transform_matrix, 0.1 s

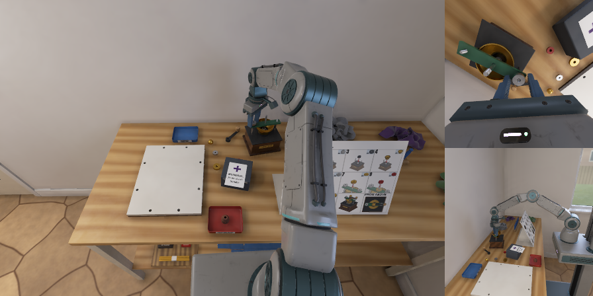R 715 -30 159, 0 0 -100, -68 74 0, 37. Base. Head -3 49. Camera 2 146 800, 66 -3 -75, -5 -100 0
matrix: -0.737 -0.676 0.000 0.715 -0.676 0.737 -0.001 -0.030 0.001 -0.001 -1.000 0.159; gripper: 0.037
base: 0.000 0.000 0.000
head: -0.051 0.849

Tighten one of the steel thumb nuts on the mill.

matrix: -0.292 -0.957 0.000 0.715 -0.957 0.292 -0.001 -0.030 0.001 0.000 -1.000 0.158
